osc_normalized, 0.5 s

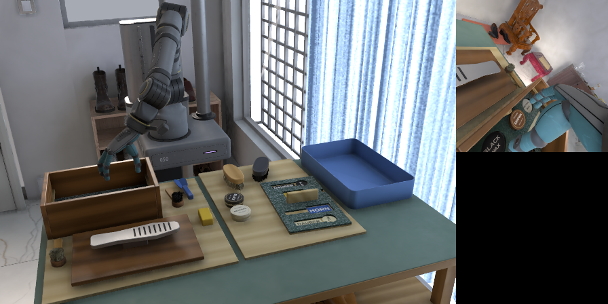R 451 -192 144, -3 -1 -100, 14 -99 1, 68, tips 12 -1 105, 18 79 106, 4 80 105. Base. Camera 1516 -239 659, -87 27 -41, 31 95 -3

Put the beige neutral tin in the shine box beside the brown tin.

[0.247, 0.681, -0.032, 0.012, -0.025, -0.065, -0.68, 0.000, 0.000, 0.000, 0.000, 0.000, 0.000, 0.000, 0.000, 0.000, 0.000, 0.000, 0.000]
